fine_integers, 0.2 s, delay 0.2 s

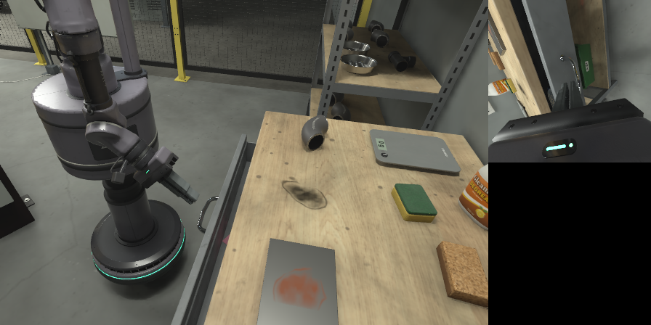R 487 100 855, 51 51 -69, -48 -49 -72, 6. Camera 1000 -102 1410, -64 45 -63, 56 83 3
48668,9977,85503,-21874,8991,-3886,638

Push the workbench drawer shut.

48820,10468,78543,-21334,8750,-4087,819
